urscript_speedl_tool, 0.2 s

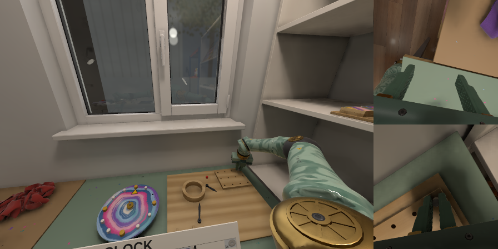R 330 537 646, 6 96 26, 98 -1 -18, 12. L -567 394 -1, 0 100 -1, -17 1 99, 70. Base. Camera 576, 0 35 94, 100 0 0

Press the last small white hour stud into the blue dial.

speedl(in_tool([0.022, -0.006, -0.084, 0.00, 0.00, 0.00]), a=5) # right
rq_move(239) # right
speedl(in_tool([0.000, 0.000, 0.000, 0.00, 0.00, 0.00]), a=5) # left
rq_move(92) # left
set_base([0.000, 0.000, 0.00])
